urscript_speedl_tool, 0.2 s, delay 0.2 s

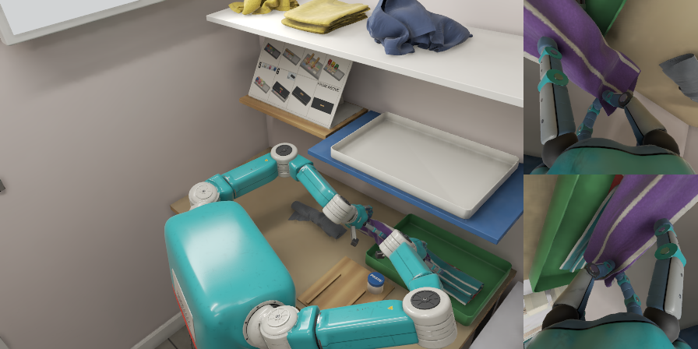R 400 1019 912, 51 72 47, 62 -69 38, 0, tips 0 -1 123, 75 0 122, 0 13 124, -75 0 122. L 268 1021 1083, 52 71 48, -62 70 -35, 0, tips 0 -7 119, 85 0 117, 0 -21 122, -75 0 122. Base. Camera 1153, -5 59 80, 100 8 0

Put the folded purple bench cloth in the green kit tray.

speedl(in_tool([-0.124, 0.042, 0.030, -0.01, 0.01, -0.06]), a=5) # right
rq_move(255) # right
set_thumb([0.000, 0.000, 0.000]) # right
set_index([0.000, 0.000, 0.000]) # right
set_middle([0.000, 0.000, 0.000]) # right
set_ring([0.000, 0.000, 0.000]) # right
speedl(in_tool([0.129, -0.034, 0.021, -0.01, 0.00, -0.06]), a=5) # left
rq_move(255) # left
set_thumb([0.000, 0.000, 0.000]) # left
set_index([0.000, 0.000, 0.000]) # left
set_middle([0.000, 0.000, 0.000]) # left
set_ring([0.000, 0.000, 0.000]) # left
set_base([0.000, 0.000, 0.00])
